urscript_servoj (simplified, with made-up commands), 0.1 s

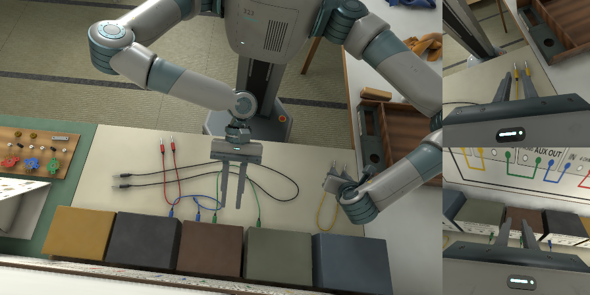R joints 107 14 -103 111 -135 76 97, 705 59 215, 81 16 -57, 19 -98 0, 28. L joints 95 52 -108 94 -63 108 -141, 463 376 58, -64 3 -76, 6 100 0, 28. Torso joints 628. Camera 865 76 925, -39 -12 -91, -30 95 1
right: servoj([1.8608, 0.2477, -1.8015, 1.9321, -2.3641, 1.3225, 1.6979])
right: rq_move(200)
left: servoj([1.6606, 0.9085, -1.8809, 1.6456, -1.1005, 1.8781, -2.4600])
left: rq_move(200)
set_torso([0.628])

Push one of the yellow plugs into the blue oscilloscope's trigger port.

left: servoj([1.6523, 0.9137, -1.8825, 1.6574, -1.1060, 1.8669, -2.4549])
